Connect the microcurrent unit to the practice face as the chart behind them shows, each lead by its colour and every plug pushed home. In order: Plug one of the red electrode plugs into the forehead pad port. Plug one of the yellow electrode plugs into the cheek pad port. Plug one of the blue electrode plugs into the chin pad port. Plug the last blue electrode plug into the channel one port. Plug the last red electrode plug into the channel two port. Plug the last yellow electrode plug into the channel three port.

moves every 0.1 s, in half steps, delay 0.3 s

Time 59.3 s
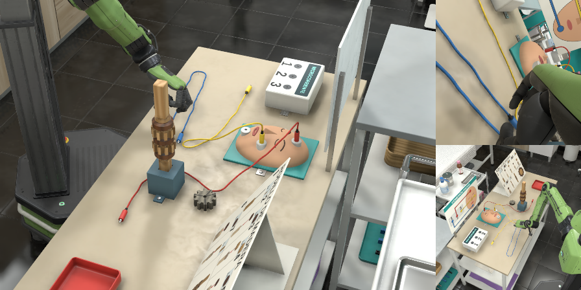C540 R469779621494589456598498482013t517527606i517567608m506544574r490540566e424676610

R488516461
R493510471498502500500e441530486
R494506483e431538489
R497504494
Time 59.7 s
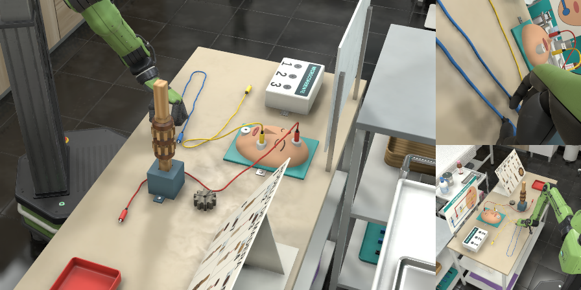C540 R466784612489589455598501478013t517527606i517567608m506544574r490540566e420678609

R500504498
R502504500
R502504500
R498506502500500500500
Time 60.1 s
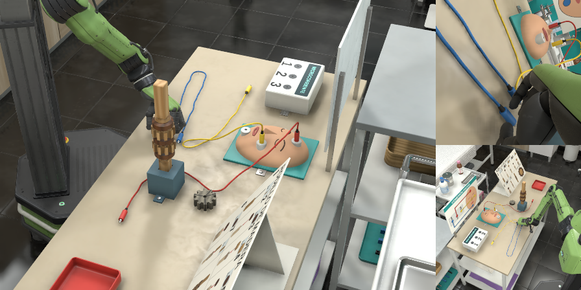C540 R464786609489588455597501477013t517527606i517567608m506544574r490540566e410684607

R494506503
R494508501
R496508502500500500500
hold
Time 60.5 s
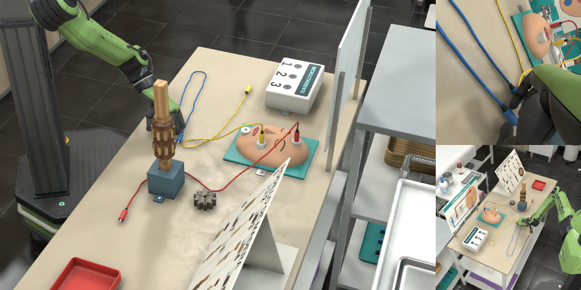C540 R464787609488588455597501477013t517527606i517567608m506544574r490540566e403690607

hold
Ri500499501
Rt501501500
Rt501505500i501496501
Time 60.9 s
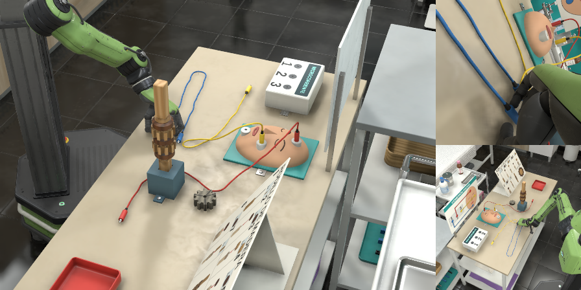C540 R463788609488588455597501477013t517527606i517567607m506544574r490540566e401692608

hold
Ri500496500
Ri500496501
Ri500496501
Rt500501500
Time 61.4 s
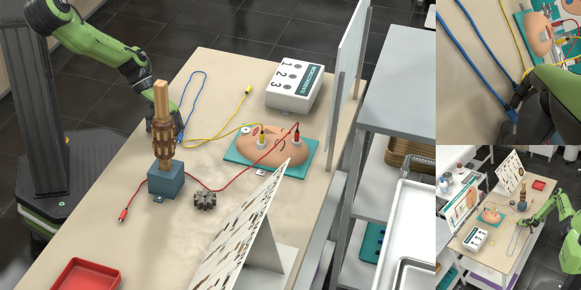C540 R464788609488588455597501477008t518531606i518565607m506544574r490540566e401692608

Rt500502500i501496500
Rt500503500i501495500
Rt500503500
Rt500501500i500501501
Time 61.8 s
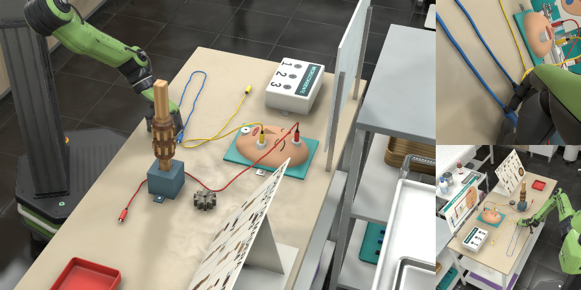C540 R464788609488588455597501477005t518533606i518562607m506544574r490540566e401692608

Rt500501498i500498499m500500499r500500499
Rt501505497i501495498m500500497r500500497
Rt501507496i501492496
Rm500500497r500500497
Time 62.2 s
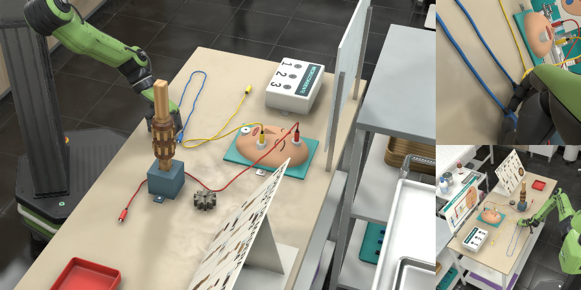C540 R464788609488588455597501477002t517535606i518560607m506544574r490540566e401692607

Rt501507497i502492497m500500497r500500497
R498500498m500500497
R498498498i501492497m500500497r500500497
R498496498t500508497m500500497r500501497
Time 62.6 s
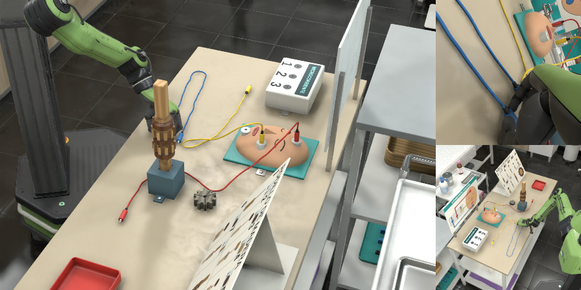C540 R464788609488588455597501477001t518535605i518559606m507544571r490540563e401692608

R498492498498502500500
R500488500t500505498i501494498m500500497r500501497
R502488504500500500500t500503499i501496499m500500497r500501498e572444501
R503492508i501496498e588442509
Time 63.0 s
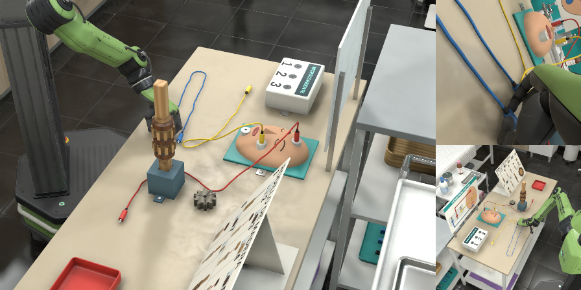C540 R464787608488588455597501477001t518535606i518559607m507544567r490541559e404689607

R504494521502498500500m500501499r500501499e577458514
R505494531504498500500e559472514
R504488541504496498500e537482510
R505480547502496498500
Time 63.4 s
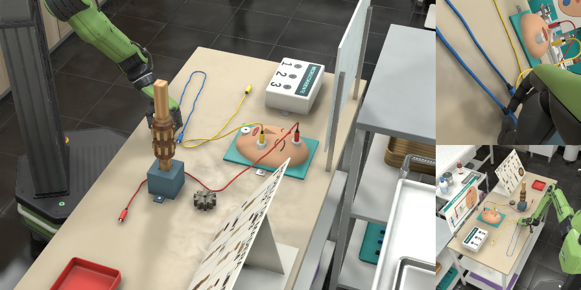C540 R464785609488588454597501477001t518535606i519559608m507544564r490542556e415681608

R507478545502496496500r500500501
R506482537502496498500
R503486526502496498500
R502490520
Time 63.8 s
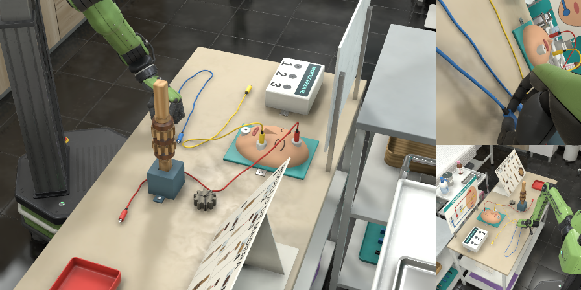C540 R466782619491589456598500479002t518535606i519558608m507545564r490543556e425676610

R501494512
hold
hold
hold
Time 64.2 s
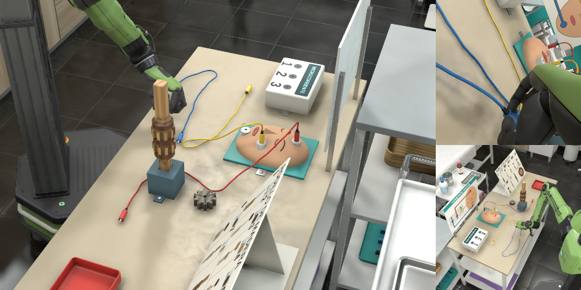C540 R466779624493590457598499482002t518535606i519558608m507545564r490543557e426675611

R514494499505504494500
R534486502509506487500
R554478502514510479500
R568474501521514474500
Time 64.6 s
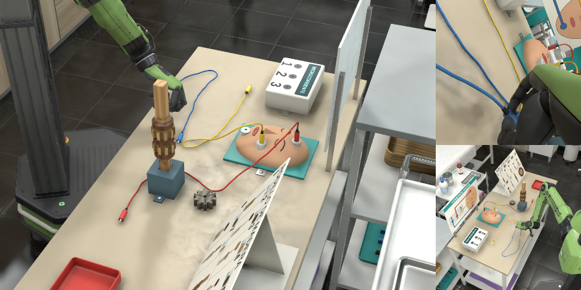C540 R467779624493590458598499481002t518535606i519558608m507545564r490543557e425675610

R581470496527516471500
R590470489534518467500
R587474479538518468500t501504498i501495497r500500499
R579478472539516470500t501505498i501494497
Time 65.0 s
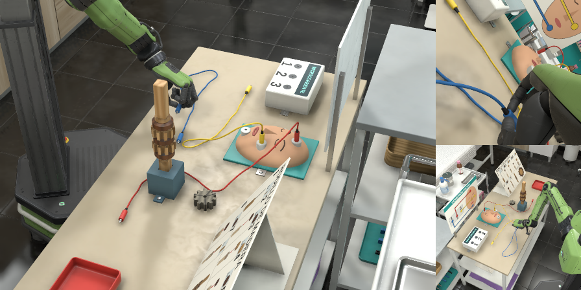C540 R479775625505595470595487472002t518535606i519558608m507545564r490543557e422676609

R570482465541514472500t501506497i501493496m500500499
R562484462543514472500t500507497i501492496
R556484462543514472500t500508496i501491495
R550482461543514472500
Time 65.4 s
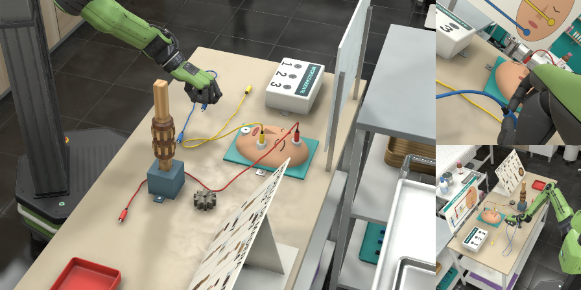C540 R498770621523597496586477455002t518535606i519558607m507545563r490543556e415681608

R544480460543514472500t501509496i502491495
R540480462543514472500
R536480462543514472500
R532482463543514472500
